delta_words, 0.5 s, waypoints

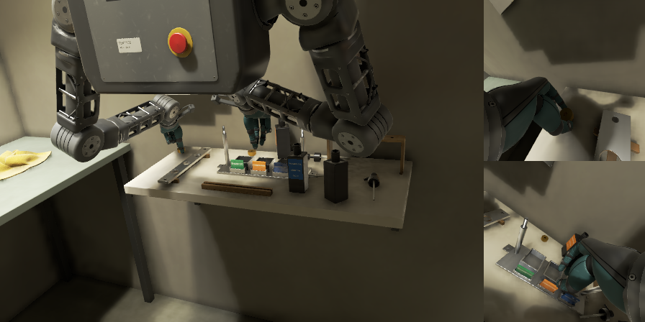R 3 433 1191, 0 100 -1, 40 1 92, 16, tips 15 31 125, 24 62 126, 6 62 125, -10 40 66. L -275 518 1434, 16 99 7, 37 0 -93, 13, tips 15 -27 124, 16 -66 125, 6 -44 63, -10 -42 57. Base. Camera 545, -4 38 92, 100 10 0

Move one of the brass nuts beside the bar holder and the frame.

R right 0 open 1i500500500m500501501r500500500 L left 21 up 14 near 48 tipaway 0 close 13t502486496i502513496m500499499r500499499 B500500500
